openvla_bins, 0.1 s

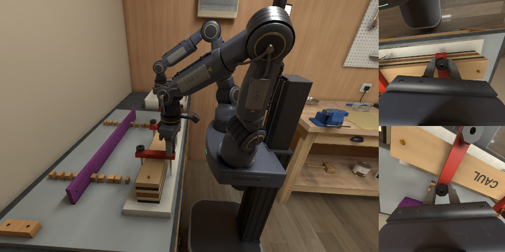R -167 -121 1076, -4 88 47, 43 44 -79, 29. L -70 92 685, -4 88 47, -23 45 -86, 31. Base. Camera 590, 4 -88 -47

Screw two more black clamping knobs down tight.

128 128 128 128 128 128 95 128 128 128 128 128 128 106 128 128 128
